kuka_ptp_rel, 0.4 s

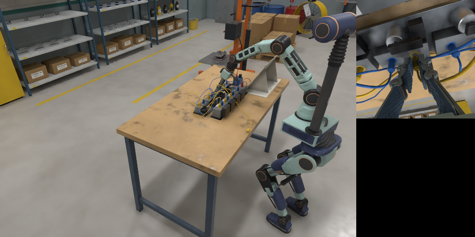R joints -26 36 -22 90 27 34 -27, 675 131 89, 41 11 -91, -30 95 -1, 13. Torso joints 279. Base. Camera -559 1472 944, 67 -51 -53, -62 -79 -2

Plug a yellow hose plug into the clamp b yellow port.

PTP_REL {A1 0.48, A2 0.94, A3 0.65, A4 0.13, A5 0.48, A6 -1.05, A7 -0.50}
GRIP(0.1)
